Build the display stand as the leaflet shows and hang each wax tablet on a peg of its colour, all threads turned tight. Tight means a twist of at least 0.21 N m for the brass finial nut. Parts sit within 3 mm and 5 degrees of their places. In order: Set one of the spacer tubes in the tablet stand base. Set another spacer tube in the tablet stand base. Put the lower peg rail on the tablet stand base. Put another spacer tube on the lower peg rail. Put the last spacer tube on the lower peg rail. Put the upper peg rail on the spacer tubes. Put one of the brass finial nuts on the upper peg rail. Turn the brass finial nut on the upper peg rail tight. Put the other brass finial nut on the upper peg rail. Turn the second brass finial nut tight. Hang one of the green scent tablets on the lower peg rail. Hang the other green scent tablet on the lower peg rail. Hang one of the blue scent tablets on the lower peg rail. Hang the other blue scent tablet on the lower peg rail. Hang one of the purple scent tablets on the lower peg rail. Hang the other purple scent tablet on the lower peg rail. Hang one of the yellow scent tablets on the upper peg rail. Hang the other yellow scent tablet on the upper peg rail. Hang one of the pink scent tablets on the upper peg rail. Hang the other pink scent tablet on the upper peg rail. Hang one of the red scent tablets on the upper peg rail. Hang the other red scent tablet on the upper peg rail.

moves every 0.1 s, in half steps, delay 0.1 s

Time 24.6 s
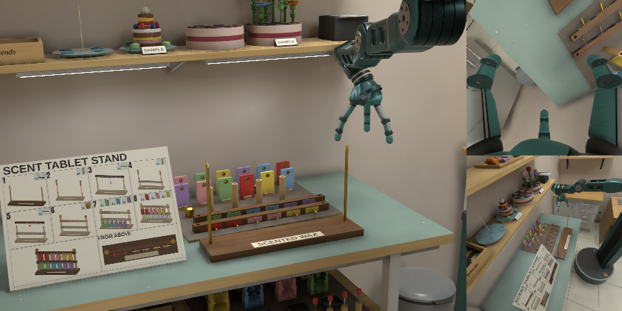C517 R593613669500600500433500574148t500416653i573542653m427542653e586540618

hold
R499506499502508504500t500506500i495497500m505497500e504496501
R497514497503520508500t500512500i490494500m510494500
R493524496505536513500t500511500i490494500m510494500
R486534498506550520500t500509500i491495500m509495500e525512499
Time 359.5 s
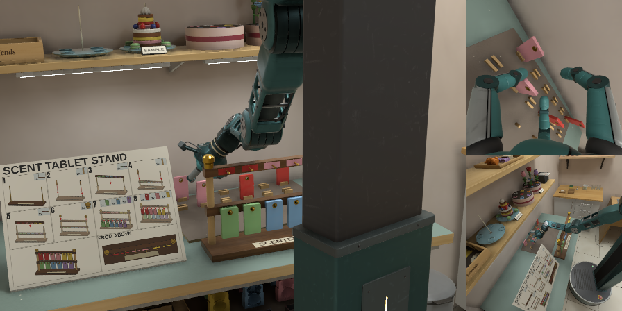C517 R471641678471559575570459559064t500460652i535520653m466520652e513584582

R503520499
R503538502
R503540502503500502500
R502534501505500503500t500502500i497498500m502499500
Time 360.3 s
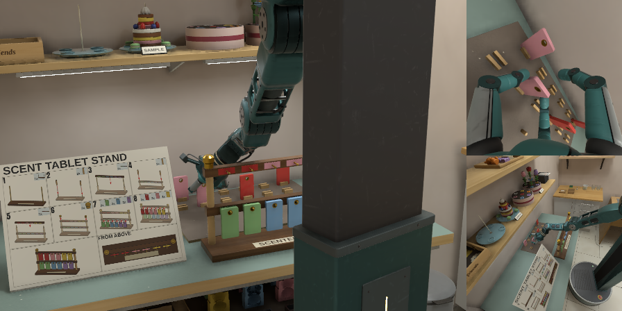C517 R472650679470557577571459558055t500463652i530517653m469518652e512579587

Rt500504500
Rt500501500i497498499
Rt500504499i494496498m506496498
R500498500t500506498i492496497m508495497
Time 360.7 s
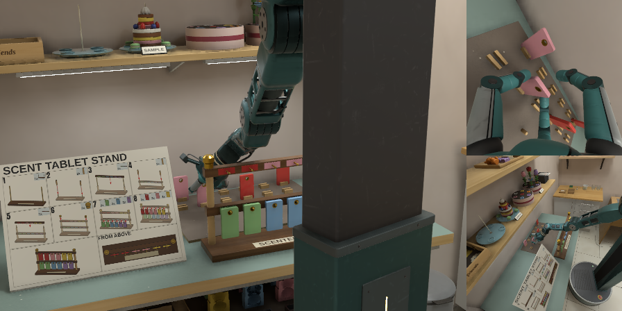C517 R472650678470557577571459558051t500465653i527515652m470517652e512579587

R499486502498500499500t500508498i493496498m509495498
R499468502495500497500m508495498
R498448499495498497500
R497430498498496496500
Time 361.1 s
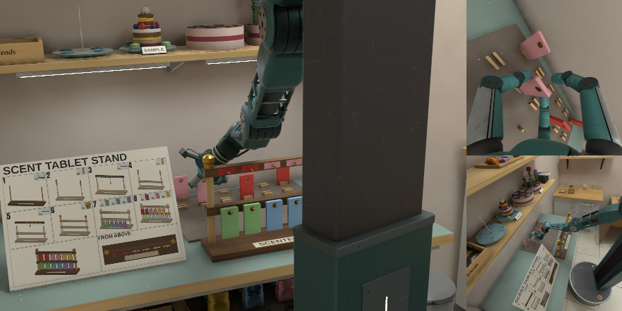C517 R472645679471559575570459559043t500466652i519511650m471517652e513581585

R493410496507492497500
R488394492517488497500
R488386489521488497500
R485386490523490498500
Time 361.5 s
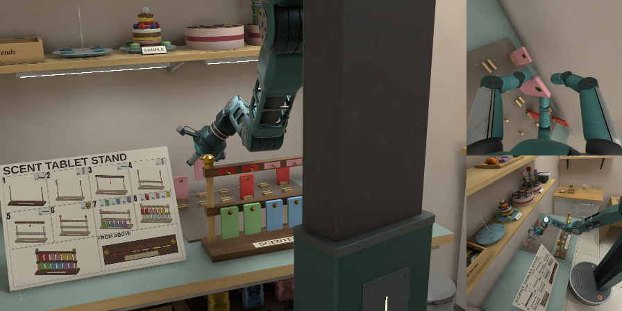C517 R470625677467555577565453561043t500466652i519511650m471517652e513587579

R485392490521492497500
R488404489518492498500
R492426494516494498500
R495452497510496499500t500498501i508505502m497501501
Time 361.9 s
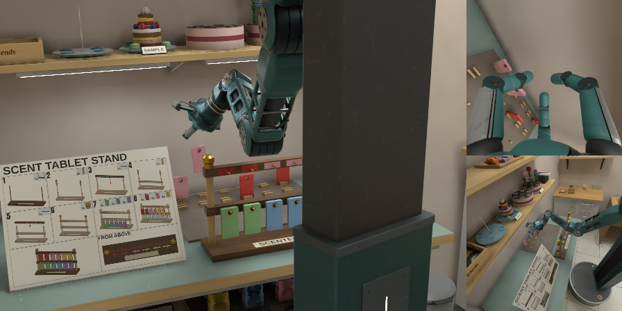C517 R467602675463543582560444557035t500472651i519511650m477513651e513589577

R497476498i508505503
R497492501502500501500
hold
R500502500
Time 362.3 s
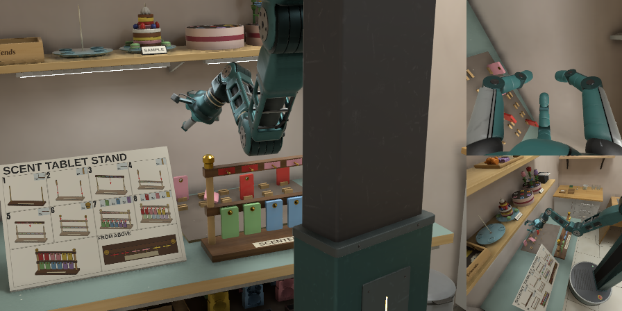C517 R467597675462541583559442556046t500469652i526515652m473515652e512588577

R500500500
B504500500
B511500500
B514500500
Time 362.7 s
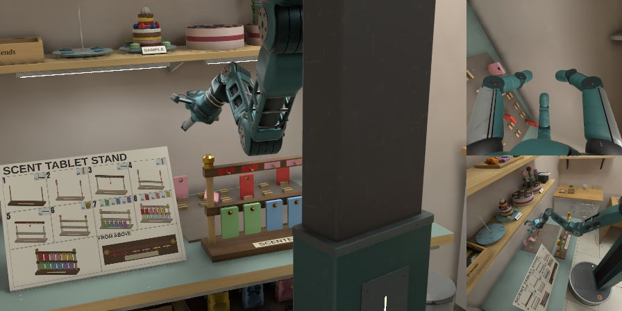C517 R466597675462541583560442556046t500468652i527515653m473516652e512588577

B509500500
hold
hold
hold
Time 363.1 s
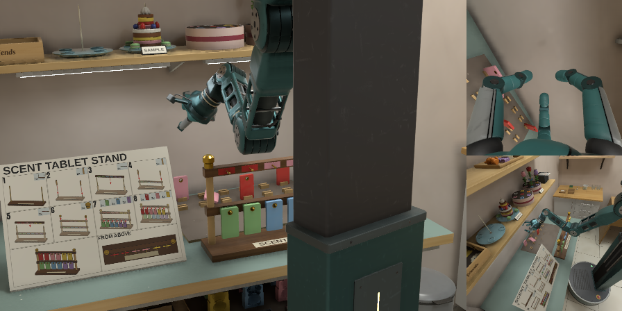C517 R463598679462541583559442556046t500468652i527515653m473516652e510588581

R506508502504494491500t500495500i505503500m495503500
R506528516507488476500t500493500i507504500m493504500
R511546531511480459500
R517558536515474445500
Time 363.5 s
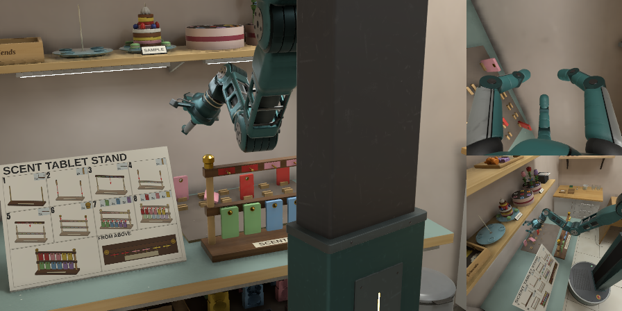C517 R465601680462542582548433557057t500463652i531518653m468518652e510587582

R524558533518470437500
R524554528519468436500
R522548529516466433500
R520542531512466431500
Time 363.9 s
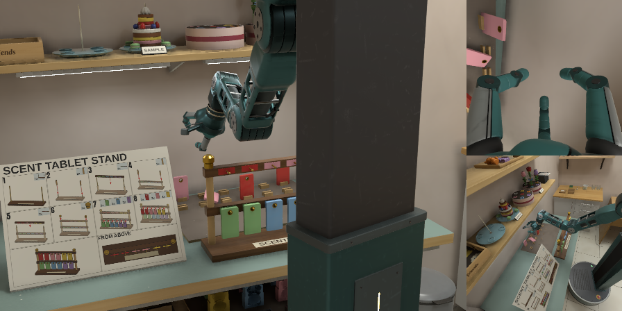C517 R470614688464549580498414551061t500461652i534519653m466520652e507582587

R518534531508466433500
R517528528503466435500
R519518525500468435500
R519510522498470441500
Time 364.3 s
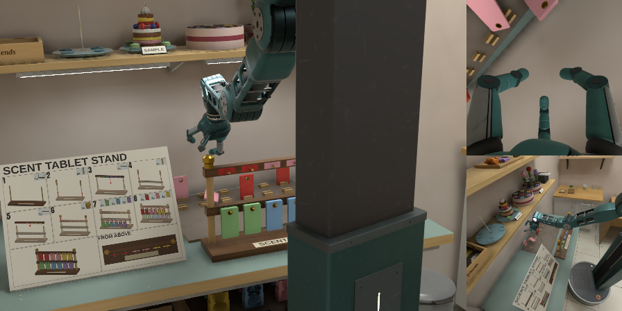C517 R475622694471561574444427539062t500461652i534519653m466520652e502572594

R514504514498476456500
R510502507500484471500
R504504501500492486500
R500500500
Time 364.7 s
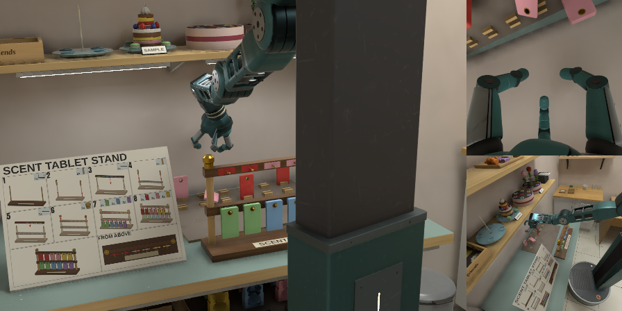C517 R478623697478569569420447528062t500461652i534519653m466520652e497559601

hold
hold
hold
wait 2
R499502502
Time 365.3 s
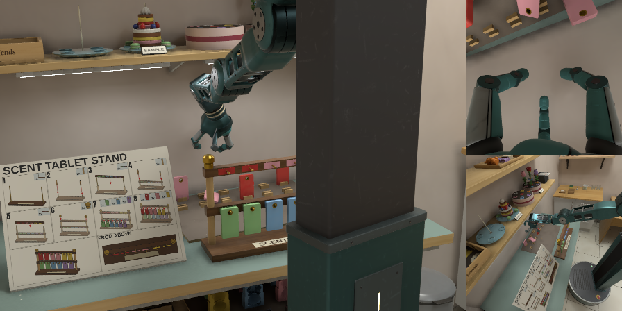C517 R478623697479569569420448528062t500461652i534519653m466520652e496558601

hold
hold
hold
R500502500e502508497
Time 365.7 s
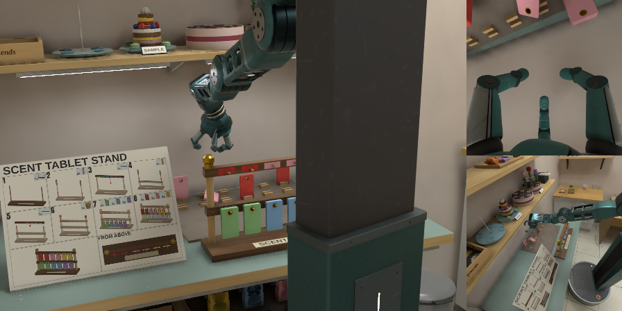C517 R478623697479569569420447528062t500461652i534519653m466520652e496555602

R501512498e501520498
R501528498e501532498
R500540500e499528504
R499550502e497512512
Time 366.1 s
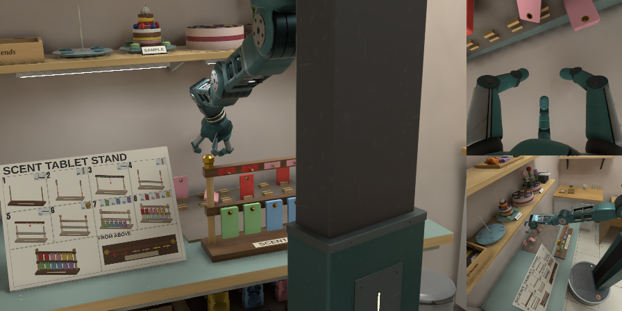C517 R478628697479569569420448528062t500461652i534519653m466520652e496559602

R499550502e497520508
R499546502e501538503
R500544500e500544500
R500544500e500544500
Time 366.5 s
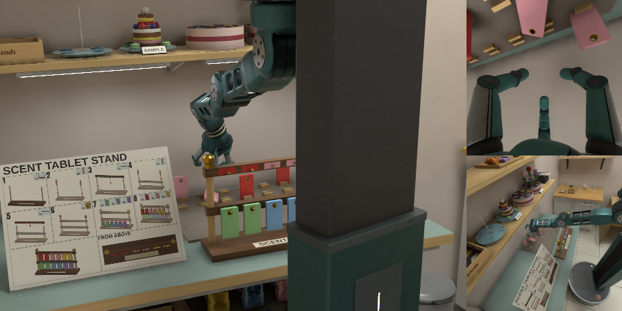C517 R478638697479569569420447528062t500461652i534519653m466520652e496565603

R500542500e501546498
R500544500e501546498
R499544502e500544500
R499540502e501550498
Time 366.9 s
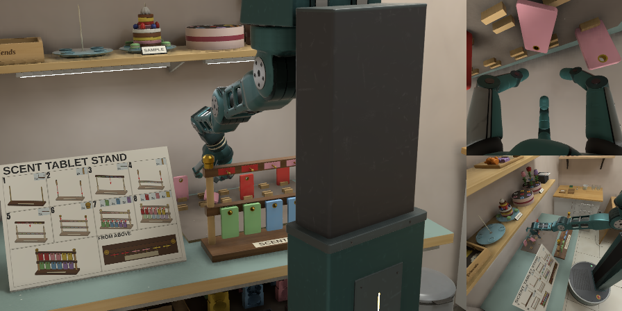C517 R478648697479569569420447528062t500461652i534519653m466520652e496575603

R500530500e505570489
R500516500e504550491
R500504500e501514498
Re500498500
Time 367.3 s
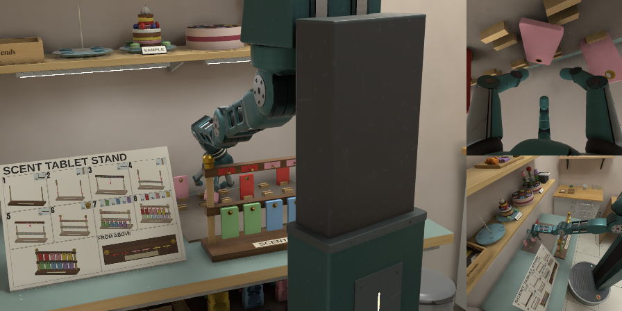C517 R477653697479569569420447528062t500461652i534519653m466520652e496587602

hold
hold
R500504500
R499514497501498503500
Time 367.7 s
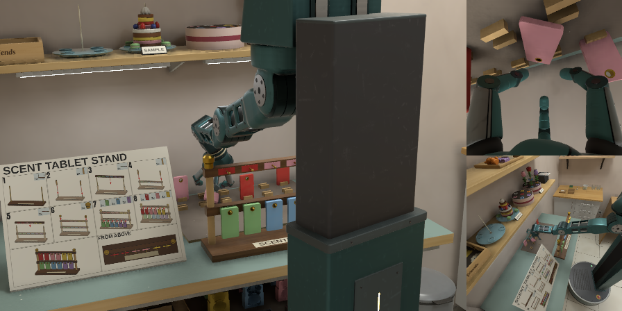C517 R478654697479569569420447528062t500461652i534519653m466520652e496587602

R501524496502498504500
R503530492503498502500
R503528492502498501500
R503526492
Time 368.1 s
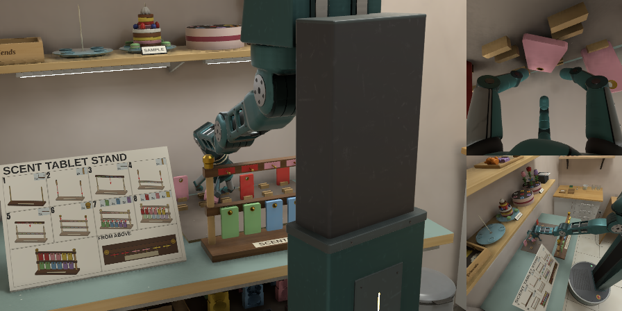C517 R478659696476568570420446526062t500461652i534519653m466520652e497590600

R502520494t500502500i497498499m502499500
R501512496t500508500i492495499m507496500
Rt500501500i498499499m501499500
Rt500502500i494497499m505497499
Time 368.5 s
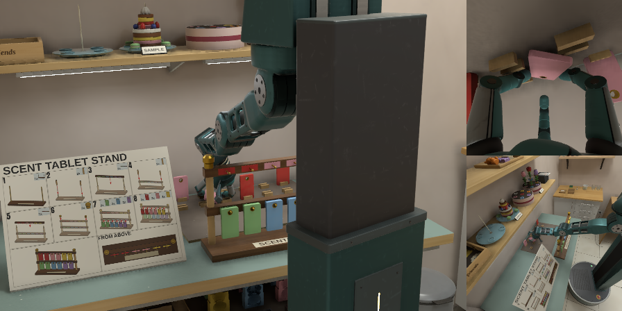C517 R478662695476568570420446526053t500467652i530518652m469518652e497590601

Rt500506498i489494496m509495497
Rt500511496i483490494m515491494
R498502499t500511497
R498492503t500513497i483490495m509495497
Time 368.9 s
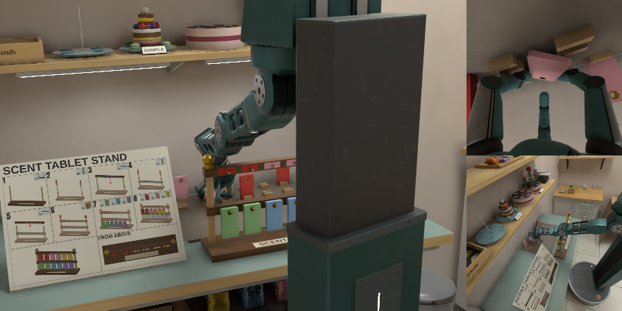C517 R478662695476568570420446526042t500468651i528516651m480512648e497590601

R498484506i485491495m505497499
R497472512t500514496
R496462514t500516495i489493496
R496456514
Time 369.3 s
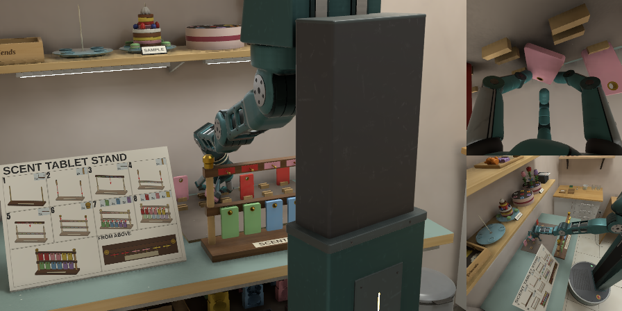C517 R478657697476568570420446526033t500468652i523513650m486508646e497589601

R495462511t500514495i490493496
R497476508
Ri490493496
R500500500i490492496
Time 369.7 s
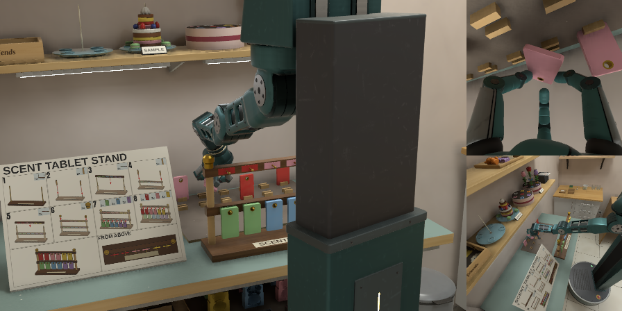C517 R477651699476568569420446526033t500469652i523513651m487508646e497586602

Ri490492496
R501496498i491492496
R511480498494496506500t500515494i491492496
R525460495486494510500i491492496
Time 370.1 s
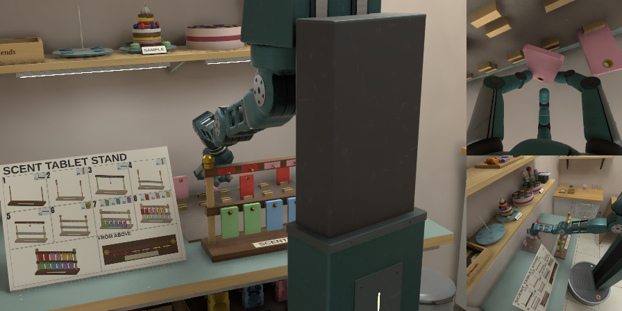C517 R477650698476568569420445526033t500469652i523513651m487508646e497587602

R540438491483490518500i491491496
R550426483482488527500i491491496
R553420478487486530500t500514495i491491496
R555422475493486532500i491490496
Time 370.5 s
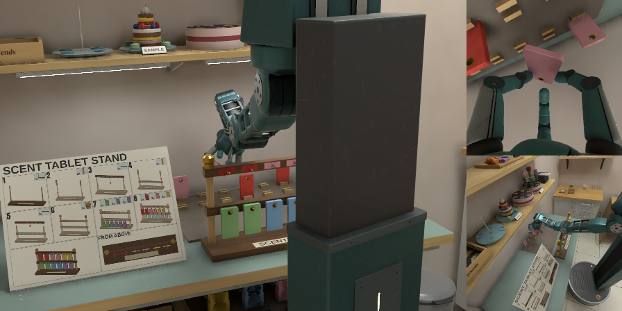C517 R486636696460571558428437527033t500469652i524514651m487508646e506591602

R557426473498488532500i491490496
R558430471502490530500i491490496
R560432468507492529500i491490496
R560436463511492527500i491490496
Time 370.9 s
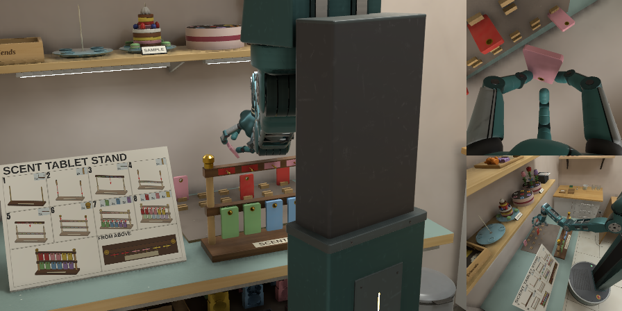C517 R497619689441560554442422522033t500469652i524514651m487508646e520596601

R559440462513494523500t499515494i491490496
R558444460513496521500i492489496
R558450457516496520500i492489496
R557452454518498519500i492489496
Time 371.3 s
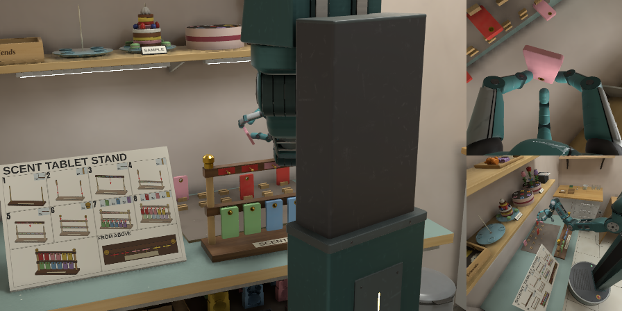C517 R510606681430543557455411512033t500469652i524514651m487508646e532602597

R556454448522502517500i492489496
R555456443525506517500i492489496
R547460437534512518500i492488496
R536462432541518518500i492488496
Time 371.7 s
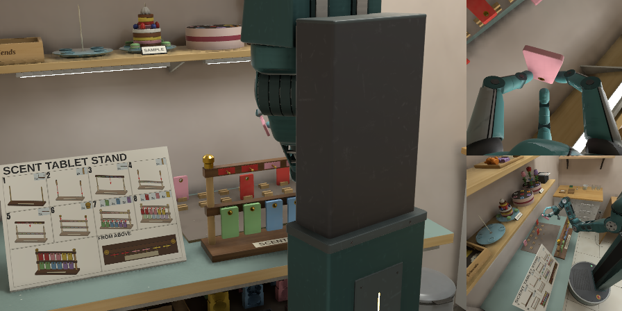C517 R522595669427523565467406496033t500469652i524514651m487508646e542610588

R514468440544526517500i492488496
R494474451545532516500i492488496
R483476457543536514500i492488496
R480474458540538512500t499514495i492488496
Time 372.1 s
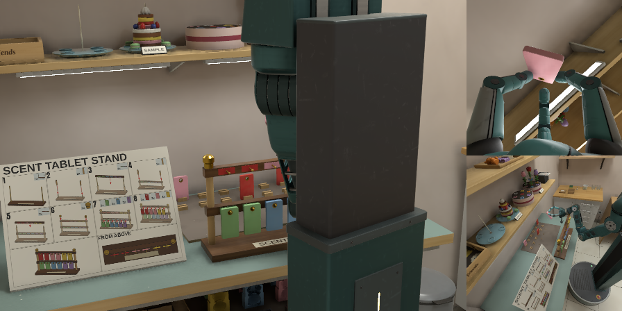C517 R525588657442491581474408471033t500469652i524514651m487508646e539626569

R482474452538540511500t499514495i492487496
R485472447538540511500t499514495i492487496
R489470437539542509500t499514494i492487496
R491470431538542508500t499515494i492487496
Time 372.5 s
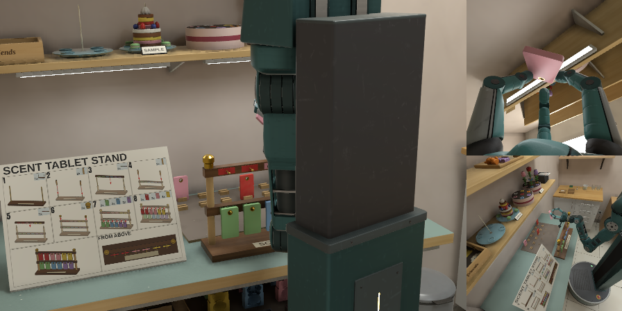C517 R522581646471462588470416454033t500469652i524514652m487508646e526636547

R490474433533538508500t499515494i492487495
R492478440531534508500t499514495i492487496
R494482448529530510500t499514495i492487496
R493484452529526510500t499514495i492487496
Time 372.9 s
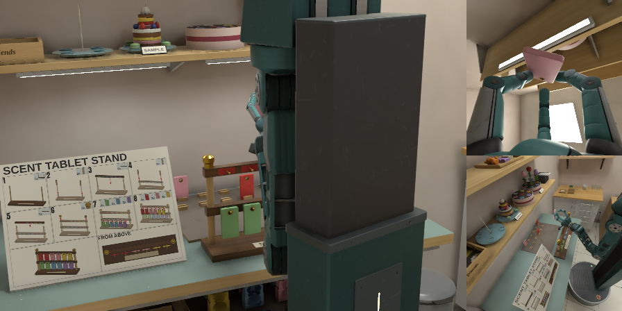C517 R521575632497441580461427444033t500470652i525514652m487508646e522639527

R491482448531524511500t499514495i492487496
R488480442535524512500t499514494i492487495
R489474430539524509500t499514494i492487495
R492470422539522507500i492487495
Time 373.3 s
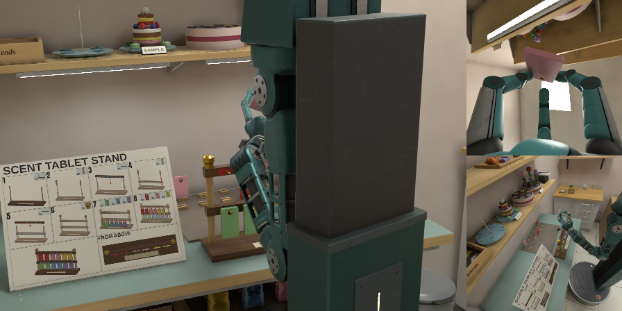C517 R519571619516424563456438436033t500470652i525514652m487508646e524638520

R496474430531516504500t499514495i492487496
R501482448521512502500t499514495i492486496
R504490472510508499500t499514495i492486496
Rt499514495i491486496
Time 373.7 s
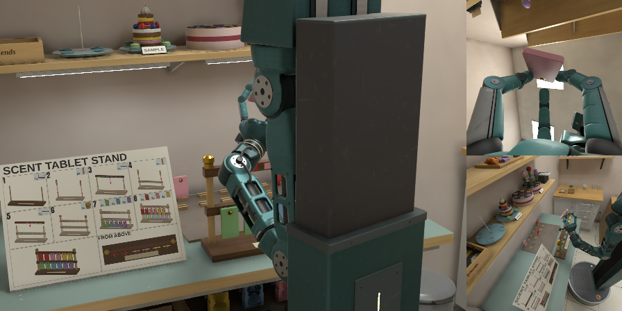C517 R518566605523414545450450430033t500470652i525515652m487508646e527638518

Rt499514495i491486496
R500500500502500501500i491486495
R500500500t499513495i491486495
Rt499513495i491486495
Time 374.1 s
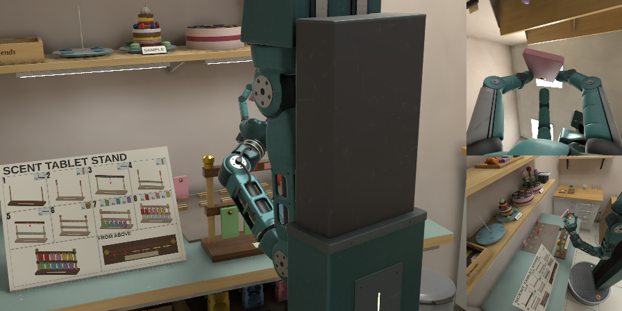C517 R519566605524413544449450430033t500470652i526515652m487508646e528638518

Rt499513495i491486495
Rt499513495i491486495 B492500495
Rt499513495i491486495 B477500488
Rt499513495i491486495 B462501480
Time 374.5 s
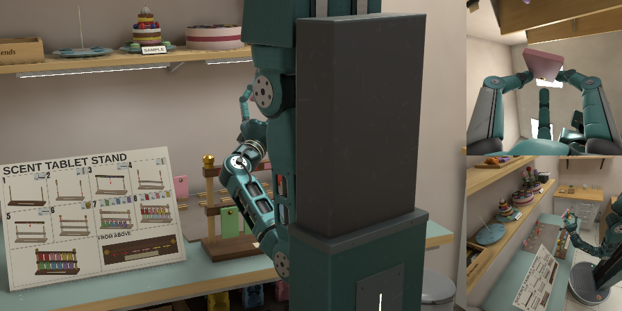C517 R520566604524413544449450430033t500470652i525515652m487508646e528638517

Rt499513495i491486495 B451501474
R509496489500500500500t499513495i491486495 B446501472
Ri491486495 B447501473
Ri491486495 B454501476
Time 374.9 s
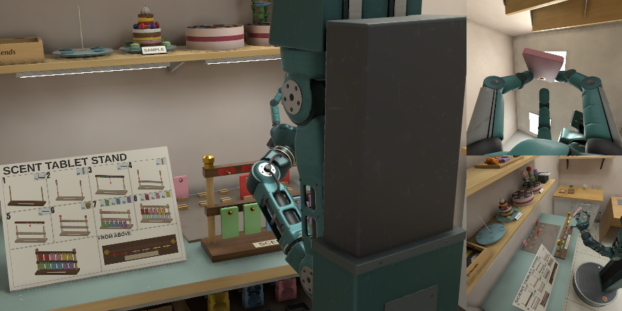C517 R540565585527413542443450434033t500470652i525515652m487508646e539638501

R494502506i491486495 B466501482
R495502506i491486495 B482500490
Ri491486495
Ri492486495
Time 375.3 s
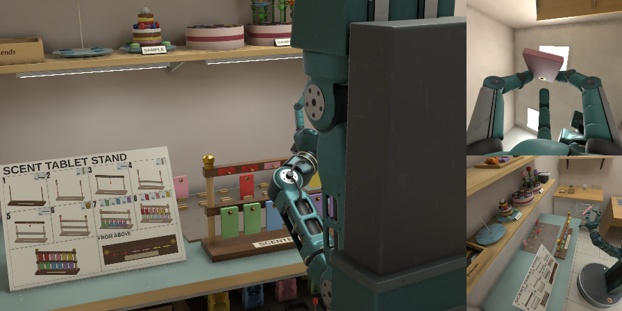C517 R550565573529413540440450437033t500470652i525515652m487508646e546638487

Rt499513495i492486495
Ri492486495
Rt499513495i492486496
Rt499513495i492486496
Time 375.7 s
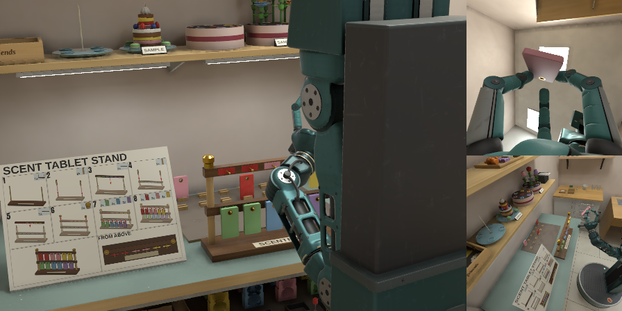C517 R549566575529413541440450437033t500470652i525515652m487508646e546638488

Rt499513495i492486496
Ri491486495
Ri491486495
Ri491486495
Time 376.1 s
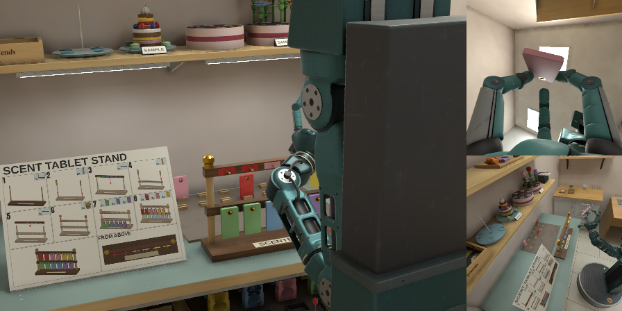C517 R549566575529413541440450437033t500470652i525515652m487508646e546638487

R501494498i491486495
R500484500i491486495e500484500
R499472502i492486495e501468498
R500472500i492486495e501466498
